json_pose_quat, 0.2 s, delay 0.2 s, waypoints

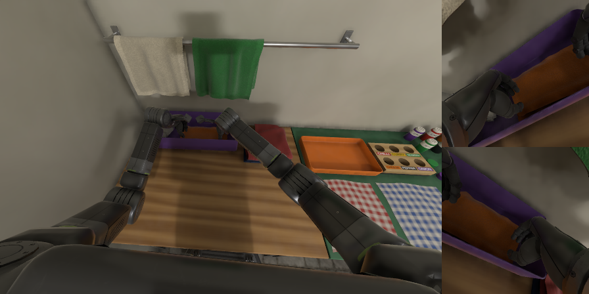R 577 55 850, -1 11 -99, 100 1 -1, 25, tips 15 27 124, 21 66 125, 4 67 125, -13 67 122, -28 69 109. L 578 237 851, 0 -11 -99, -100 -2 0, 24, tips 15 -27 125, 21 -67 125, 4 -66 125, -12 -67 122, -28 -69 109. Base. Head 5 52. Camera 75 8 1418, 60 5 -80, 9 -100 0
{"right": {"position": [0.577, 0.055, 0.850], "rotation": [0.040, -0.702, -0.710, -0.035], "gripper": 0.025, "thumb": [0.015, 0.027, 0.124], "index": [0.021, 0.066, 0.125], "middle": [0.004, 0.067, 0.125], "ring": [-0.013, 0.067, 0.122], "little": [-0.028, 0.069, 0.109]}, "left": {"position": [0.578, 0.237, 0.851], "rotation": [0.037, 0.712, -0.700, 0.038], "gripper": 0.024, "thumb": [0.015, -0.027, 0.125], "index": [0.021, -0.067, 0.125], "middle": [0.004, -0.066, 0.125], "ring": [-0.012, -0.067, 0.122], "little": [-0.028, -0.069, 0.109]}, "base": [0.000, 0.000, 0.000], "head": [0.087, 0.906]}

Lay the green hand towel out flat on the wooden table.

{"right": {"position": [0.573, 0.055, 0.875], "rotation": [0.019, -0.701, -0.711, -0.058], "gripper": 0.024, "ring": [-0.013, 0.066, 0.122]}, "left": {"position": [0.574, 0.237, 0.876], "rotation": [0.015, 0.711, -0.701, 0.058], "gripper": 0.025, "thumb": [0.015, -0.027, 0.124], "middle": [0.004, -0.067, 0.125], "little": [-0.028, -0.068, 0.109]}}
